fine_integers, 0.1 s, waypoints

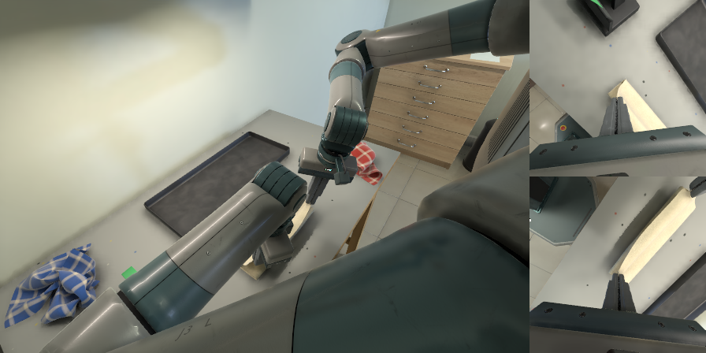R 408 -14 848, 23 0 -97, 84 50 19, 2. L 411 215 851, 22 0 -97, 82 -53 19, 2. Base. Camera 194 431 1378, 48 -56 -67, -79 -61 -5
40816,-1447,84814,14663,25451,1617,174,41122,21470,85068,26453,14598,3013,192,0,0,0

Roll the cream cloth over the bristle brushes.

39021,-1352,81919,11711,26173,1703,285,39347,21462,82082,27598,11680,4073,0,3,2,1
